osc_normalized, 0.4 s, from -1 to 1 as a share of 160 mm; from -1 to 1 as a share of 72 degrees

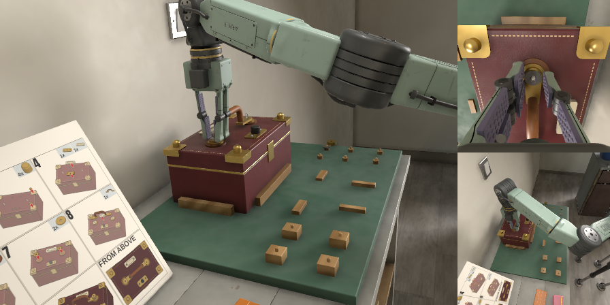R 787 143 973, 0 0 -100, 100 4 0, 24. Camera 333 851 1223, 48 -81 -34, -87 -48 -8

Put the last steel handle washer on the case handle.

[0.000, 0.005, 0.042, 0.000, 0.000, 0.000, 0.42]
